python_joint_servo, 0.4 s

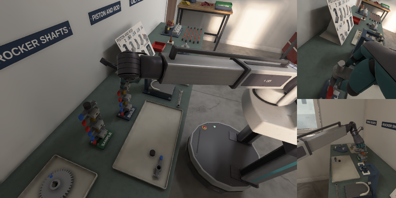R joints -35 101 296 -42 -104 122, 759 330 217, 36 1 -93, 0 -100 0, 12, tips 16 23 122, 16 68 123, 7 33 70, -7 29 65, -17 31 57. Torso joints 555. Base. Camera 499 749 624, 22 -66 -72, -93 -36 4
arm.servo_j([-0.612, 1.758, 0.296, -0.741, -1.817, 2.137])
arm.gripper.move(0.012)
arm.move_thumb(0.016, 0.023, 0.122)
arm.move_index(0.016, 0.068, 0.123)
arm.move_middle(0.007, 0.033, 0.070)
arm.move_ring(-0.007, 0.029, 0.065)
arm.move_little(-0.017, 0.031, 0.057)
torso.move(0.555)
base.move(0.000, 0.000, 0.000)

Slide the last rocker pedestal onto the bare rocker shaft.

arm.servo_j([-0.619, 1.781, 0.290, -0.745, -1.819, 2.102])
arm.gripper.move(0.026)
arm.move_thumb(0.016, 0.015, 0.122)
arm.move_index(0.016, 0.079, 0.123)
arm.move_middle(0.007, 0.034, 0.077)
arm.move_ring(-0.008, 0.029, 0.071)
arm.move_little(-0.017, 0.031, 0.062)
